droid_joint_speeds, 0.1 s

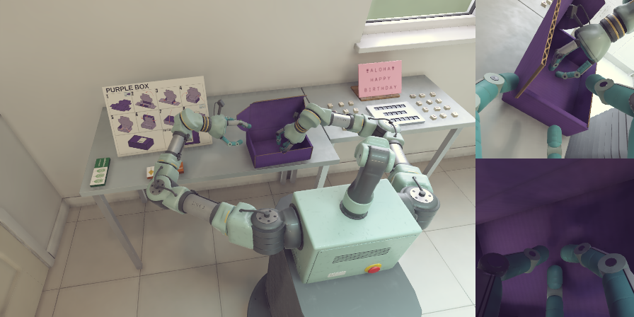R joints 84 21 -77 100 -136 93 3, 557 19 821, 32 33 -89, -60 -65 -46, 16, tips 0 -16 146, 14 8 147, -14 8 146. L joints 74 56 -57 88 -73 81 -109, 548 202 942, 15 -89 -44, -45 -45 77, 78, tips 0 45 147, 43 -26 147, -39 -23 147. Torso joints 186. Base. Camera -359 354 1724, 69 -10 -72, -16 -99 -2

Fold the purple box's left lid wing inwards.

[0.00, 0.00, 0.00, 0.00, 0.00, 0.00, -0.01, 0.73, 0.000, 0.000, 0.000, 0.000, 0.000, 0.000, 0.000, 0.000, 0.000, -0.04, 0.13, -0.10, 1.04, -0.72, -1.17, 1.92, 0.47, 0.000, 0.000, 0.000, -0.002, 0.004, -0.009, 0.000, 0.000, 0.000, 0.000, 0.000, 0.000, 0.00]
